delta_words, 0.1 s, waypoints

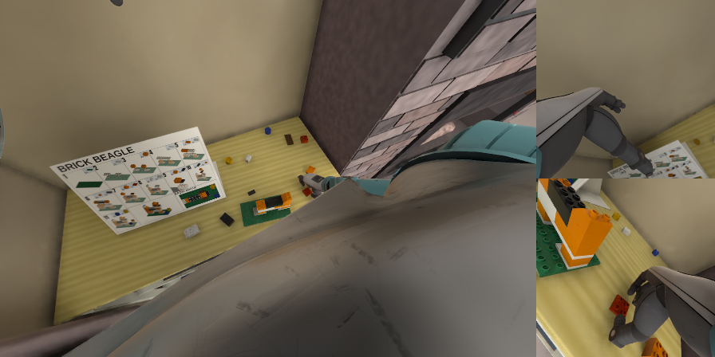R 166 690 305, 0 100 0, -57 0 82, 26, tips 16 18 107, 16 75 107, 6 44 74. L -235 94 375, 0 100 0, 53 0 -85, 96, tips 15 12 123, 21 -106 124, 4 -106 125. Base. Camera 1417, 0 88 47, 100 0 0

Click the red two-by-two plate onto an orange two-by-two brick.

R down 14 tipaway 0 close 1t500500499i500500501m500500501 L up 1 away 1 B500500500
